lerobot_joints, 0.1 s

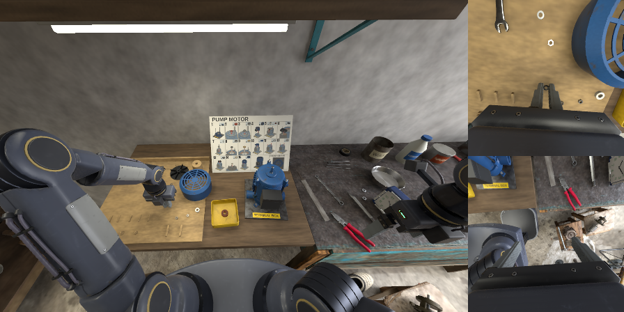R joints -28 -40 -24 114 -36 104 1, 173 -379 1172, 0 0 -100, 0 -100 0, 104. L joints 6 29 -7 115 -29 35 12, 400 283 903, 0 0 -100, 0 -100 0, 10. Torso joints 561. Base. Camera 51 -3 1575, 69 -2 -73, -3 -100 0
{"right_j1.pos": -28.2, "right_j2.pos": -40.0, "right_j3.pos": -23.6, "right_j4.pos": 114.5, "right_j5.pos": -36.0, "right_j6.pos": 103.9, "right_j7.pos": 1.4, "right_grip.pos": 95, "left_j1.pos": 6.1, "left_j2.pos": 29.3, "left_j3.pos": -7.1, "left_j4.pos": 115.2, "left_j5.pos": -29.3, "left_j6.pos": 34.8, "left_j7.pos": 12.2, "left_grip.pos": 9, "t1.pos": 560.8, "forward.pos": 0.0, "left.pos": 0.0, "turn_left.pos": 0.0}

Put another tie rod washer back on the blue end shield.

{"right_j1.pos": -28.2, "right_j2.pos": -40.0, "right_j3.pos": -23.6, "right_j4.pos": 114.5, "right_j5.pos": -36.0, "right_j6.pos": 103.8, "right_j7.pos": 1.4, "right_grip.pos": 95, "left_j1.pos": -1.2, "left_j2.pos": 26.6, "left_j3.pos": -6.5, "left_j4.pos": 115.7, "left_j5.pos": -27.6, "left_j6.pos": 39.5, "left_j7.pos": 20.0, "left_grip.pos": 5, "t1.pos": 560.8, "forward.pos": -0.1, "left.pos": -0.1, "turn_left.pos": 0.0}
